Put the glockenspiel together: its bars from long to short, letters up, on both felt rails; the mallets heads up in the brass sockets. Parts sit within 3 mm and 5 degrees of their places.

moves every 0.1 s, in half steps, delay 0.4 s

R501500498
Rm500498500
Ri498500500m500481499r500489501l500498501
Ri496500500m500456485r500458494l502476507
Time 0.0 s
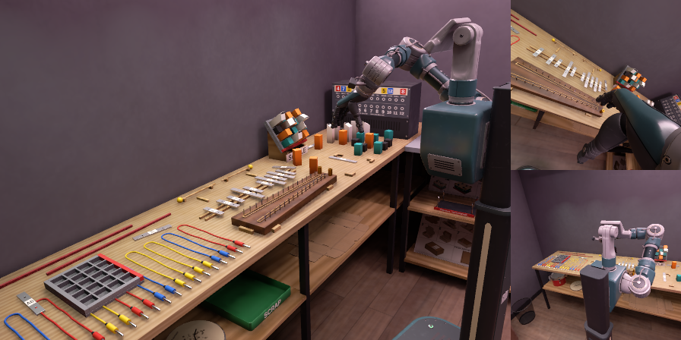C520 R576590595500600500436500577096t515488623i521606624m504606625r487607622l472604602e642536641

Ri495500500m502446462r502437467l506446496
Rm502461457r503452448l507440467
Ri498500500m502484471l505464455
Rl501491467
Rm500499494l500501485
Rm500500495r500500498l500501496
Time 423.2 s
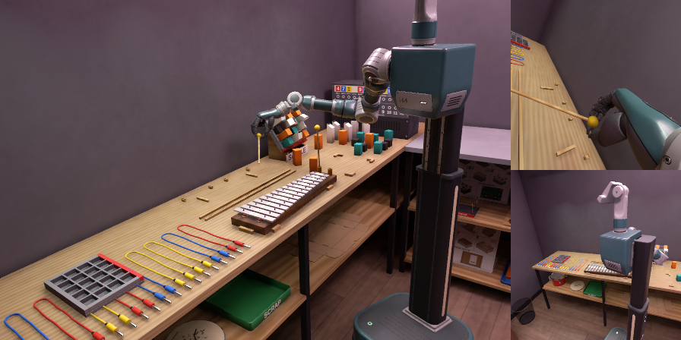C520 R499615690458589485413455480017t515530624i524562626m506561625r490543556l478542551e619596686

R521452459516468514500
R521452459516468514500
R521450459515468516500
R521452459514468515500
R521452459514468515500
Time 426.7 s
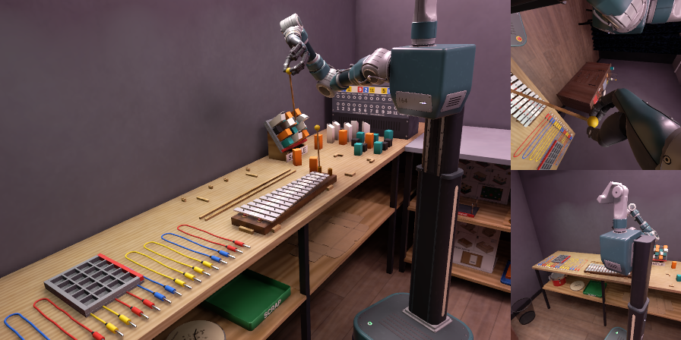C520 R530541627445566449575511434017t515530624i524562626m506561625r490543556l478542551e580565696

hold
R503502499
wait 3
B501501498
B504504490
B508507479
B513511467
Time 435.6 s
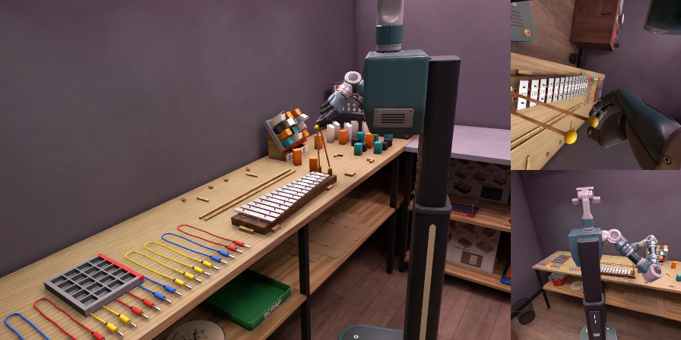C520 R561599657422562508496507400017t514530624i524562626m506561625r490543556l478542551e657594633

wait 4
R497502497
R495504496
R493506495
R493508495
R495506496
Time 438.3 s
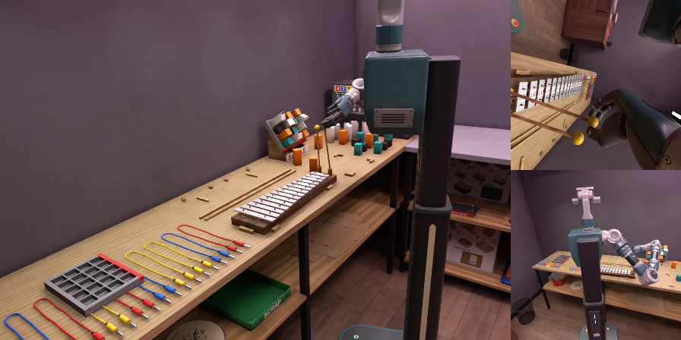C520 R568601659413549504496499400017t515530624i524562626m506561625r490543556l478542551e658600623

R503514497492500493500
R501514498494500494500
R499512497
R497508497
hold
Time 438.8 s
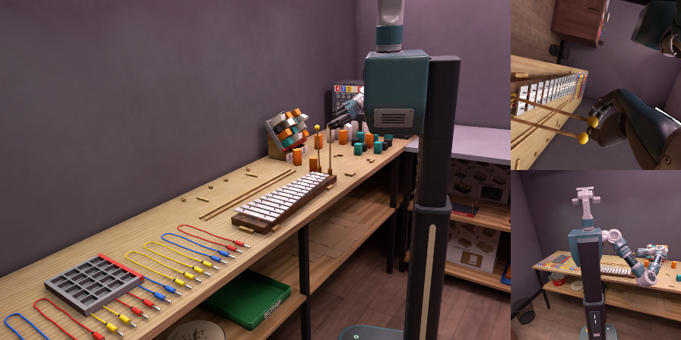C520 R574604661411545500496491401017t516530624i524562625m506561625r490543556l478542551e659601621

Rt500508498
hold
hold
Rt501504499i499498499m500498499
Rt501500500i500501500m500499500
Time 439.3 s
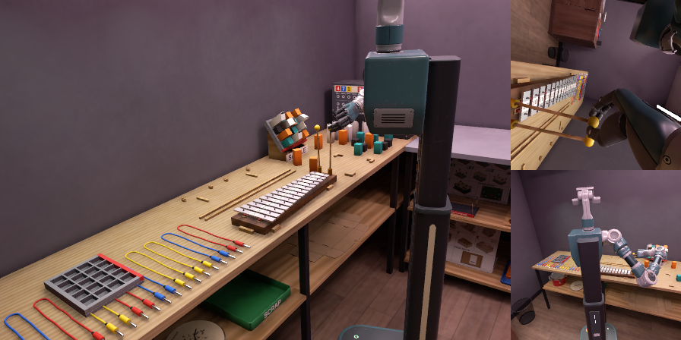C520 R574607661412547499496489401016t515530624i524561625m506561625r490543556l478542551e658601621

Rt500499500m500501500
Rt500499500i500502500m500502500
Rt500498500i500502500m500503500
Rt500497500i500503500m500503500
Rt500494500i500507500m500507500r500498503l500499503
Rt500496500r500497504
Rr500498506l501498506
Rt500499500l500499503
Rl500500503
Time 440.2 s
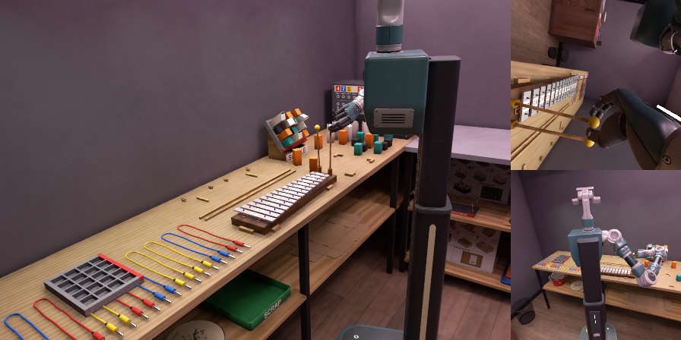C520 R574607661412547499495489401027t515525624i524566625m506567625r490542557l478541552e659601621

Rr500500502l500500502
Rr500500502
Rr500500502
Rr500500502l501500501
hold
R503498499
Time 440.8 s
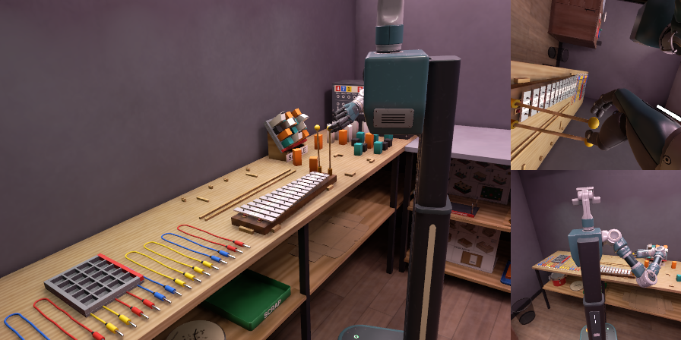C520 R574607661412547499495489401033t515523624i524570625m506571625r490540564l478540558e659601621

R509494499l500499501
R522486499
R535474498
R546456497
R552438497e526472499
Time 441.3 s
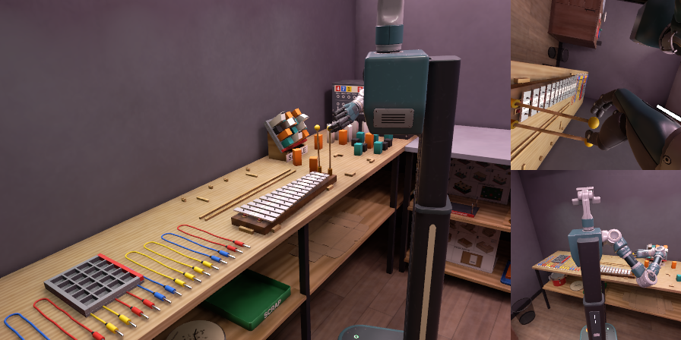C520 R574606661412547499495489401033t515523624i524570625m506571625r490540566l479540559e659601621

R551426499e528466504
R547424500e523468508
R539432499e518474509
R530444498e514478509
R522460499e510484508
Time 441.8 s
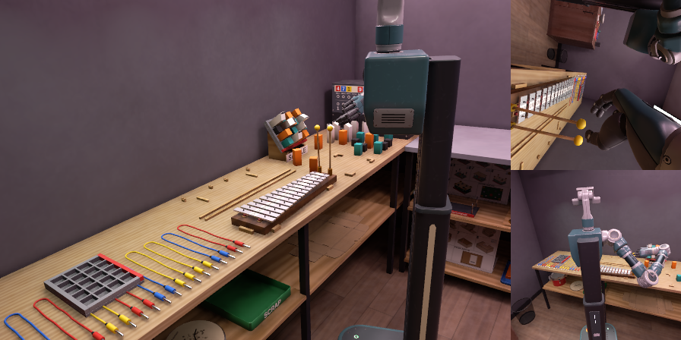C520 R585596661412547499495489401033t515523624i524570625m506571625r490540566l479539560e665595619

R513474498
R505486498
R501494498
hold
hold
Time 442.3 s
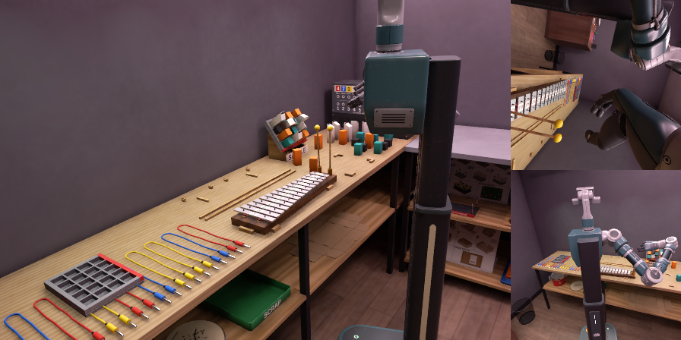C520 R594581661412547499495489401033t515523624i524570625m506571625r490540566l479539560e668590621

hold
hold
R496500499
hold
R496500501
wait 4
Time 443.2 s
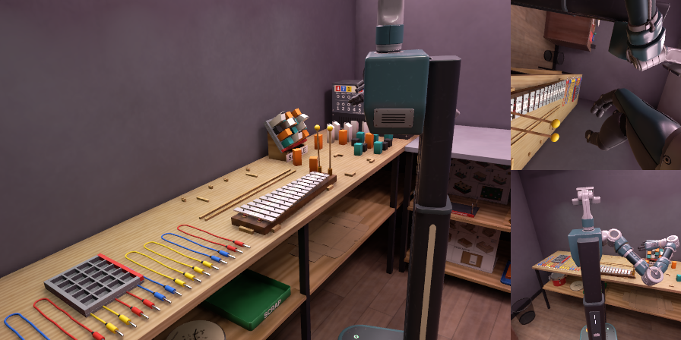C520 R595580661412547499495489401033t515523624i524570625m506571625r490540566l479539560e668590621

hold
hold
hold
hold
hold
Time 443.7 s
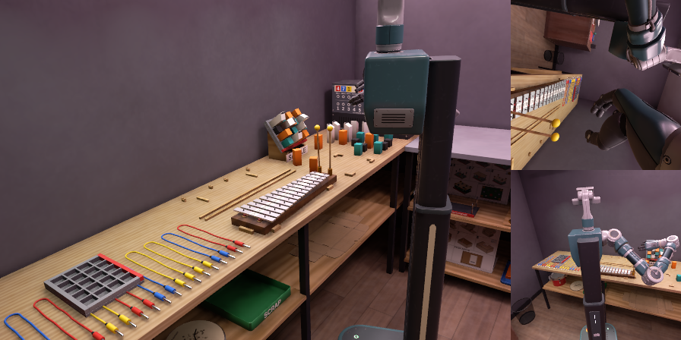C520 R595580661412547499495489401033t515523624i524570625m506571625r490540566l479539560e668590621

hold
hold
hold
hold
hold
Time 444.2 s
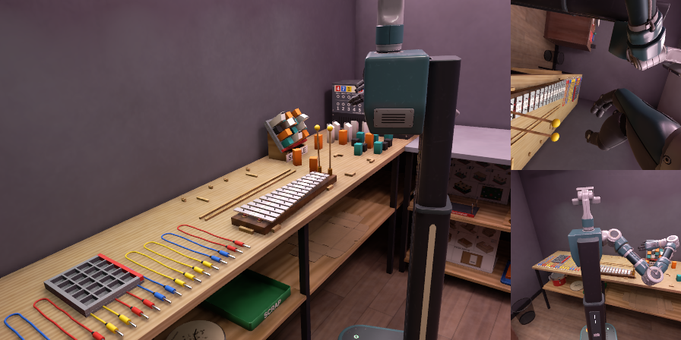C520 R595580661412547499495489401033t515523624i524570625m506571625r490540566l479539560e668590621

done
